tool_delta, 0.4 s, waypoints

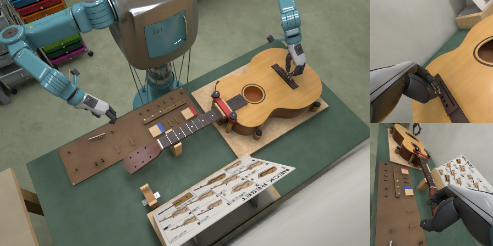R -298 885 466, 0 100 0, 95 0 -32, 41, tips 15 19 125, 24 74 126, 6 74 125. L 466 939 724, 4 100 -1, -52 3 85, 5, tips 15 -37 124, 24 -58 125, 7 -58 125. Base. Camera 1089, 0 89 45, 100 0 0

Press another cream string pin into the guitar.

R500500500t500500500m500500499 L500490501497504500503t500502500i500499501m500499500 B500500500
